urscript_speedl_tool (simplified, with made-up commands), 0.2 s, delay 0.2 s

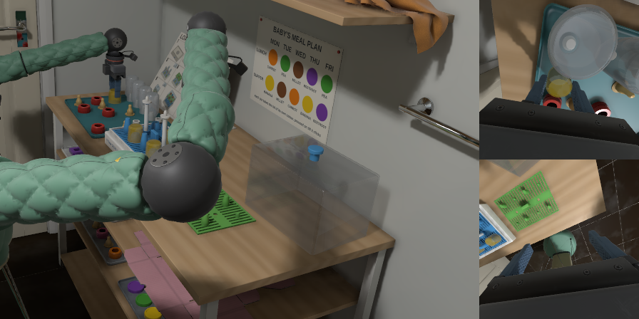R -43 485 1225, 0 100 0, 31 0 -95, 110. L -415 754 2123, 0 100 0, 52 0 -86, 47. Camera 798, 4 42 90, 99 -10 0

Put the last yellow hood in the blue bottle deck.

right: speedl(in_tool([0.000, 0.000, 0.000, 0.00, 0.00, 0.00]), a=5)
right: rq_move(0)
left: speedl(in_tool([0.000, 0.067, -0.091, 0.00, 0.00, 0.00]), a=5)
left: rq_move(168)
